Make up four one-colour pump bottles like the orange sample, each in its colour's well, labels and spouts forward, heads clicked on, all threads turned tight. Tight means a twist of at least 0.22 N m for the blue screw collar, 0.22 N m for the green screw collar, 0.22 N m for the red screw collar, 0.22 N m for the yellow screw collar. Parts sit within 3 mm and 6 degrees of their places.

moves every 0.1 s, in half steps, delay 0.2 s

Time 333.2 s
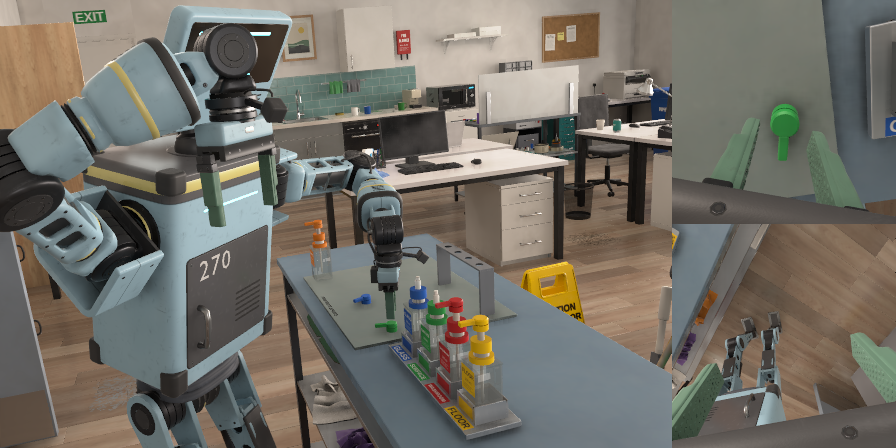C515 R462546454499600500451499413110e396523427 L520651600500600500485500401042e505571671

hold
hold
hold
L500506500500494500500
L500514500500486500500
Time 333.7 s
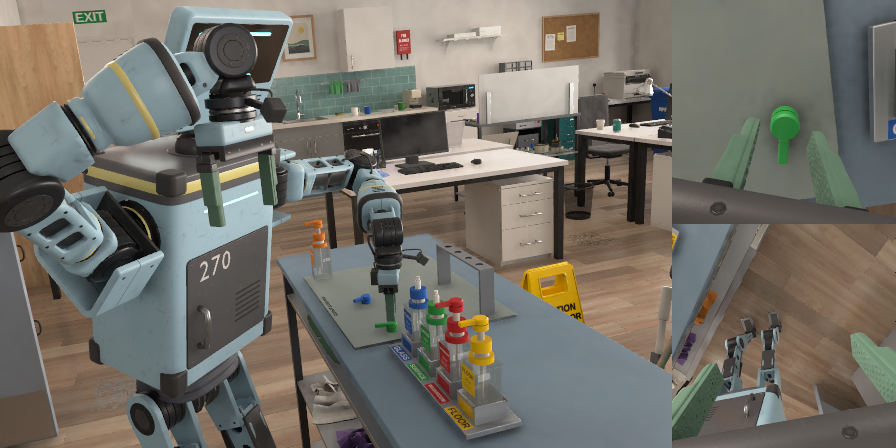C515 R462546454499600500451499413110e396523427 L520652600500600500485500401042e505571671

L499524499500480500500
L499532499500476500500
L500534500500484500500
L500528500
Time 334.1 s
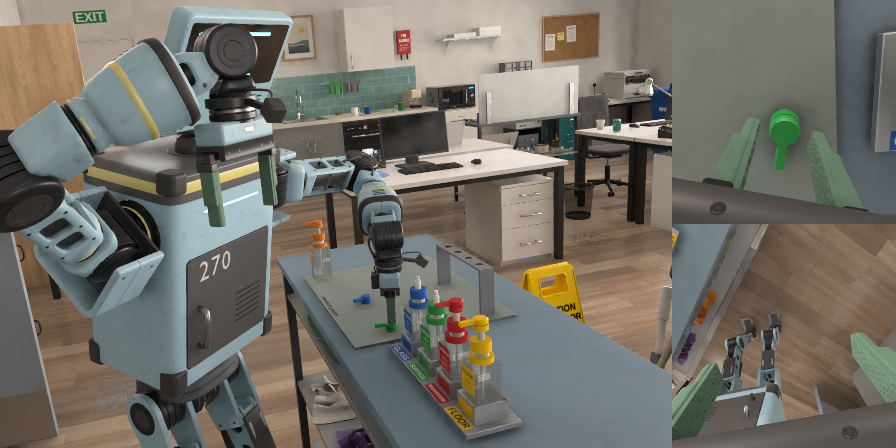C515 R462546454499600500451499413110e396523427 L520655600500600500494500400042e506572670

L500516500
hold
L500500500
hold
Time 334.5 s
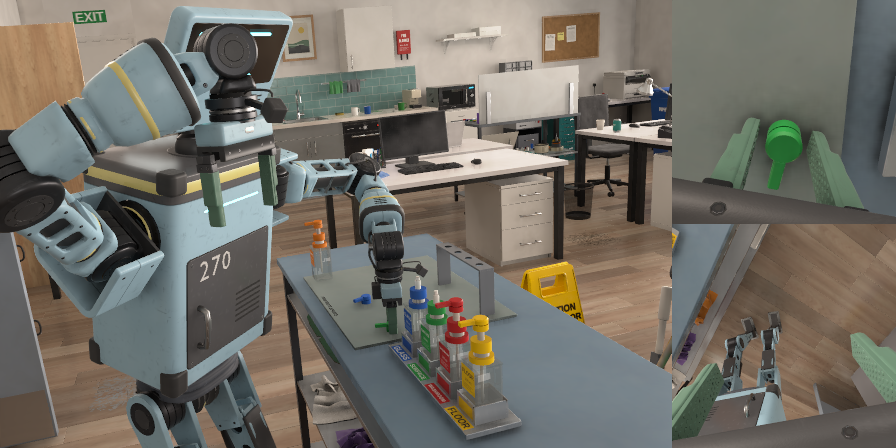C515 R462546454499600500451499413110e396523427 L520661600500600500501500400042e507573668

hold
L500500500500500500460
L500500500500500500460
L500500500500500500460
hold
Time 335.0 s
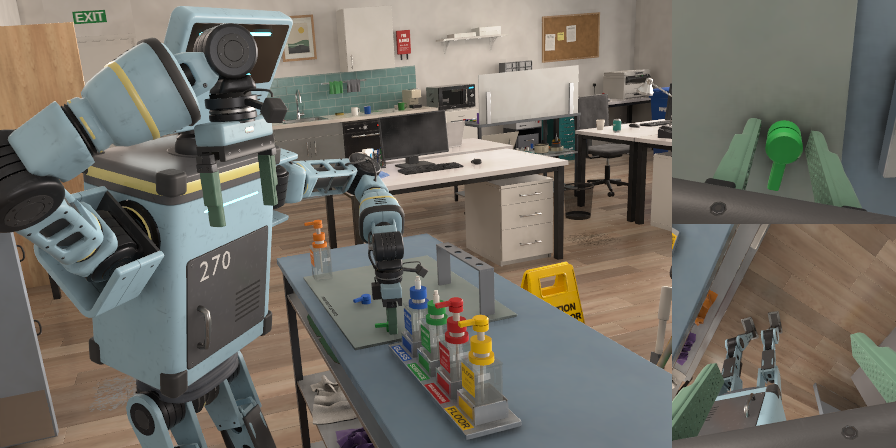C515 R462546454499600500451499413110e396523427 L520661600500600500501500400033e507573668

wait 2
L500494500
L501482499
L511462496
L528444493500498500500
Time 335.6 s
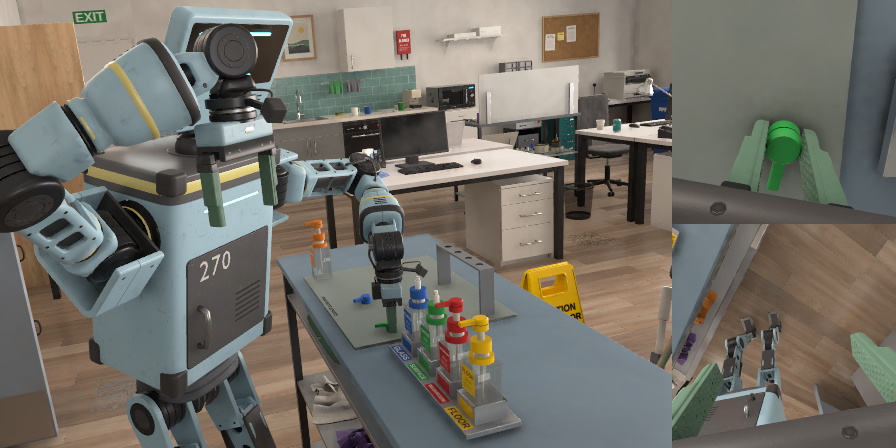C515 R462546454499600500451499413110e396523427 L520660600500600500501500400027e507573668

L552436487500494500500
L573440481501492501500
L586446478501492501500
L593452476500492500500
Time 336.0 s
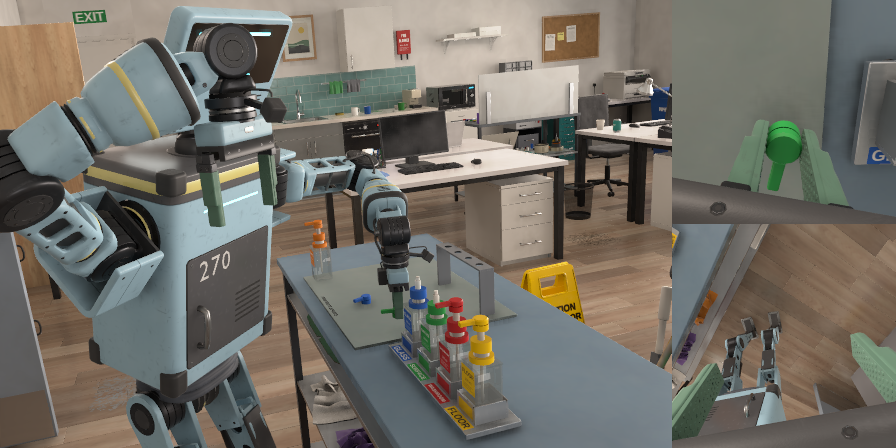C515 R461546454499600500451499413110e396523427 L526649598500600500504500400027e507571669

L593454473501490499500e537486458
L589454469501490499500
L574448456500492497500
L546446436500492500500
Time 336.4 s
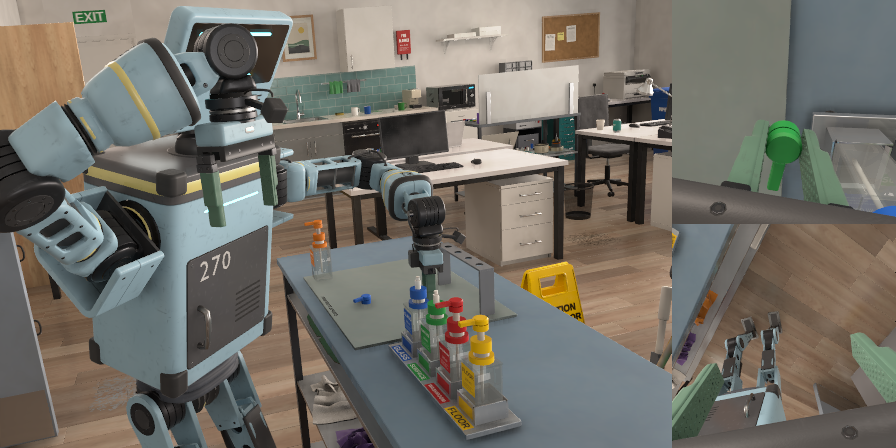C515 R462546454499600500451499413110e396523427 L545638593499600500510500401027e514568661

L513446421500492500500
L482450415501492499500
L465454413501492499500
L460454412499492499500e526478437
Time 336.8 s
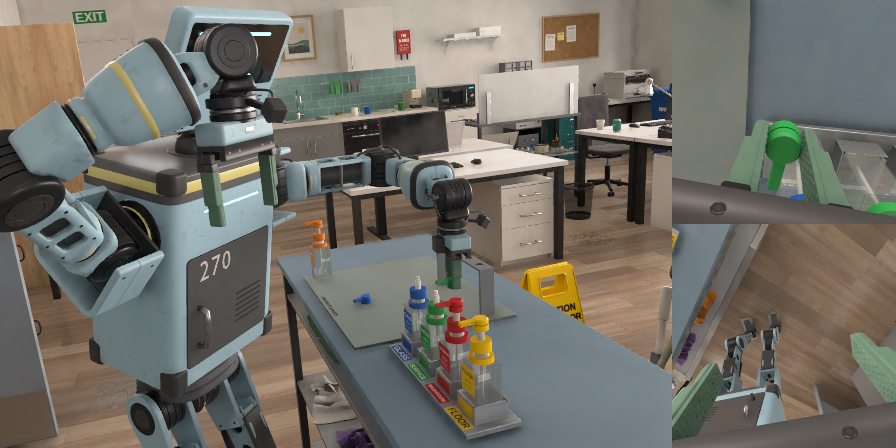C515 R462546454499600500451499413110e396523427 L556626580499600500517500401027e523566649

L459458416499492501500e523476438
L463464422500492500500
L471476437500494500500
L480488459
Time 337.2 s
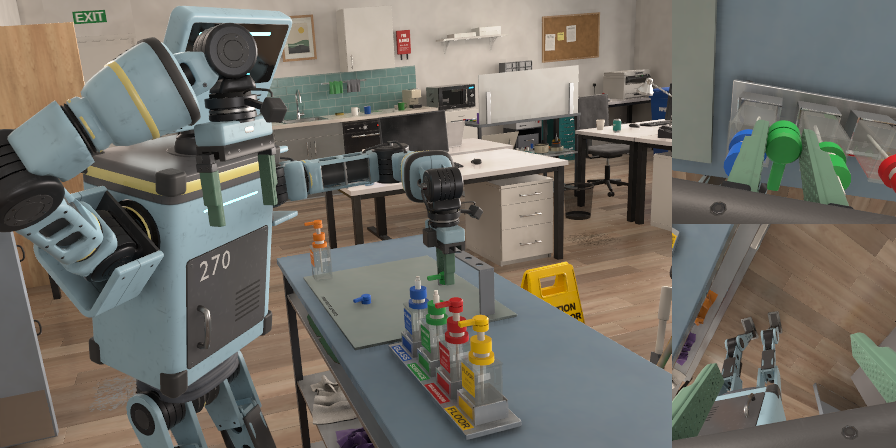C515 R461546454499600500451499413110e396523427 L547616561500600500523500403027e528561635

L489498479
hold
hold
L500500500500498500500
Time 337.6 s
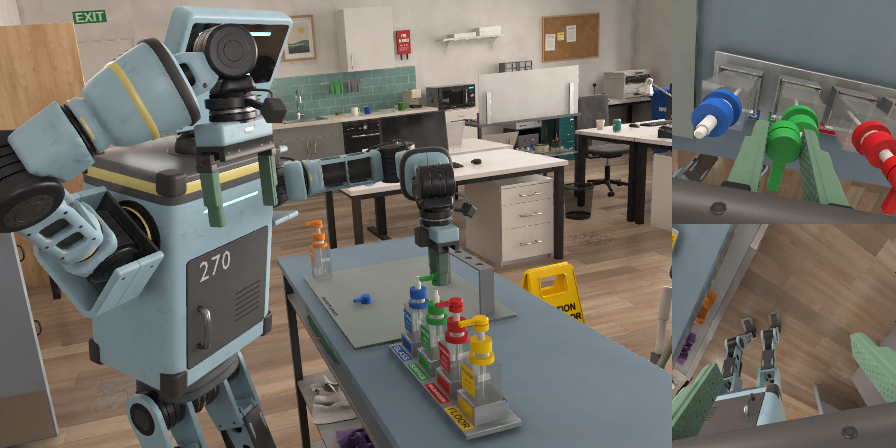C515 R462546454499600500451499413110e396523427 L543613551500600500525500403027e531560627

hold
hold
hold
L496502486
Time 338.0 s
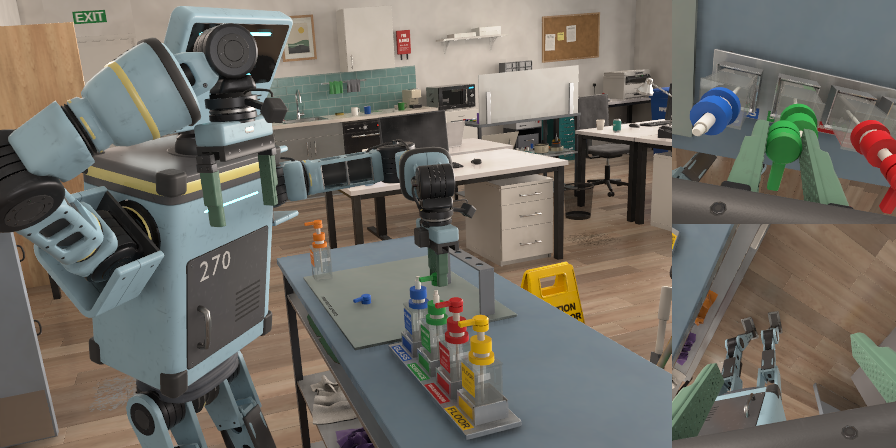C515 R462546454499600500451499413110e396523427 L542613550500600500526500403027e531560627

L493502472499502501500
L490502469
L490502475
L496504486
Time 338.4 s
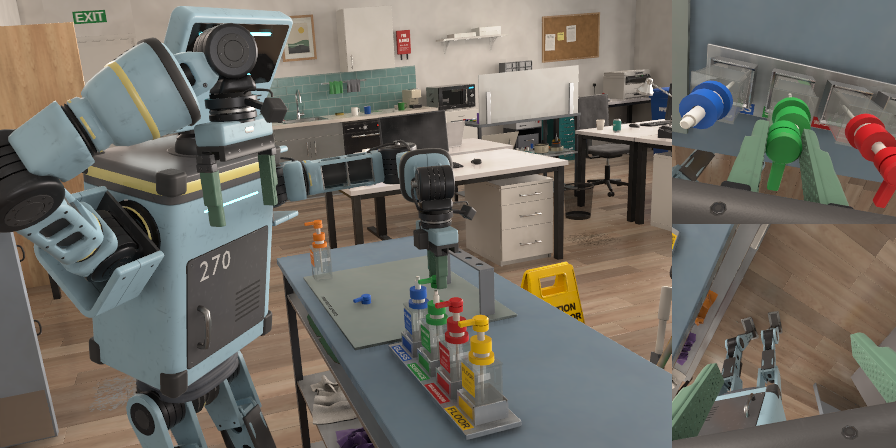C515 R462546454499600500451499413110e396523427 L541613547499600500525500403027e531560624

L498504496
L500508500
L501510501
hold
